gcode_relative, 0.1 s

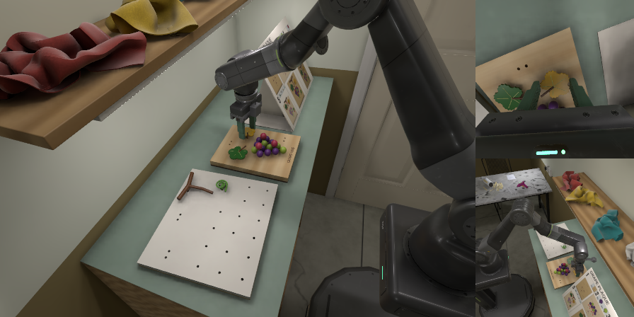R 613 -249 52, 1 0 -100, -25 -97 0, 52. Base. Camera 356 394 583, 31 -66 -69, -93 -37 -6

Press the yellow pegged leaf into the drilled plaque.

G91 G1 X0.2 Y0.4 Z-3.2 A0.0 B0.0 C0.0 S41.7
